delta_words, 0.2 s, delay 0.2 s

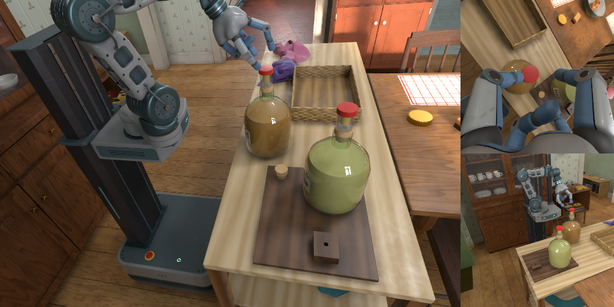R 31 340 795, 52 85 3, 4 1 -100, 72, tips 0 -48 158, 56 0 157, 0 43 157, 24 0 98. Base. Camera 705, -8 66 75, 99 12 0

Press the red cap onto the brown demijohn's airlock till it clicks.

R left 53 up 2 away 20 tipnear 1 tipleft 1 close 5t500505500i500500500m500500500r500500501 B500500499
